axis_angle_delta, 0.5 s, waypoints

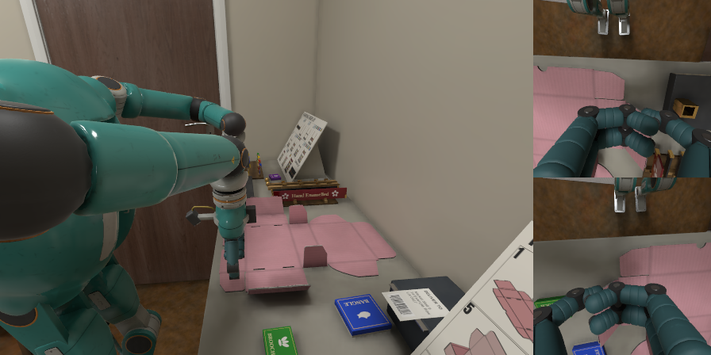R 401 -170 72, 1 8 -100, 0 100 8, 0, tips 0 -31 129, 12 -22 97, -12 -22 97. L 402 168 70, 0 -9 -100, 1 100 -9, 0, tips 0 31 129, 12 21 97, -12 21 97. Base. Camera 430 -646 425, 8 94 -33, 100 -9 -2

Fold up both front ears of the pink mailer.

right position: -0.8 1.1 -1.8; rotation: -1.00 -0.01 -0.02 4.1; gripper: 0.0; thumb: 0.0 0.1 0.1; index: 0.0 0.0 0.0; middle: 0.0 0.0 0.0
left position: -0.8 -1.1 -1.7; rotation: 1.00 0.05 0.00 4.2; thumb: 0.0 0.0 0.0; index: 0.0 0.0 0.0; middle: 0.0 0.0 0.0
base: 0.0 0.0 0.0
